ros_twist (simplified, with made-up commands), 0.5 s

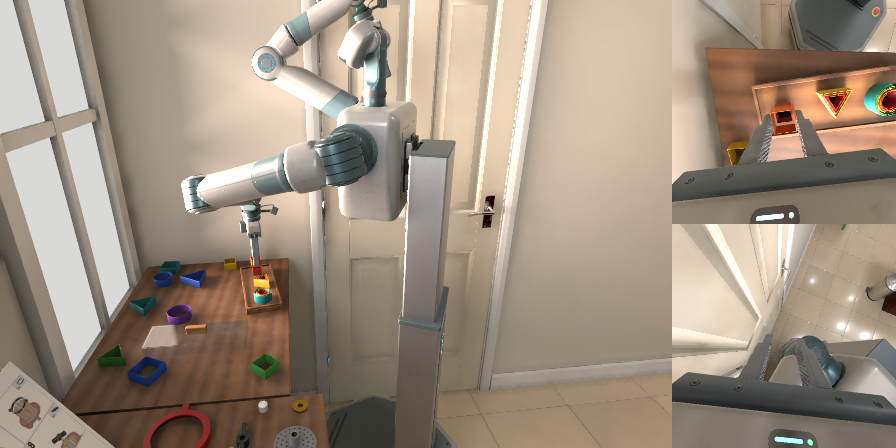R 107 -316 735, -32 -26 -91, -63 77 0, 41. L 532 -94 79, 0 0 -100, -58 82 0, 39. Base. Camera -245 1166 807, 31 -87 -38, -94 -33 -2

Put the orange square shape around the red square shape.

right_twist: {linear: {x: 0.000, y: 0.001, z: 0.000}, angular: {x: 0.00, y: 0.00, z: 0.00}}
right_gripper: {position: 0.041}
left_twist: {linear: {x: 0.000, y: 0.001, z: -0.062}, angular: {x: 0.00, y: 0.00, z: 0.00}}
left_gripper: {position: 0.036}
cmd_vel: {linear: {x: 0.000, y: 0.000}, angular: {z: 0.000}}
